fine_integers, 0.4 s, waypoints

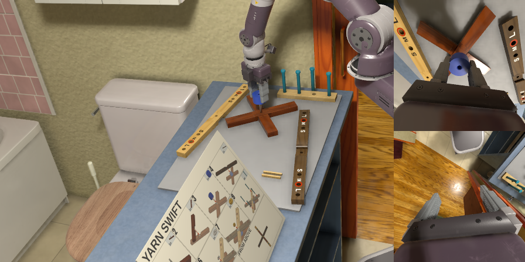R 318 -145 311, 0 0 -100, 0 100 0, 94. L 427 383 95, 0 0 -100, -95 -32 0, 44. Base. Camera -1062 898 1078, 81 -15 -57, -29 -94 -16
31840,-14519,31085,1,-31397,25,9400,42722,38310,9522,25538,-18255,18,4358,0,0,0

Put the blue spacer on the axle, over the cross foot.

31849,-14539,31080,1,-31404,18,9400,42835,38290,6817,25535,-18251,13,3369,8,1,-1
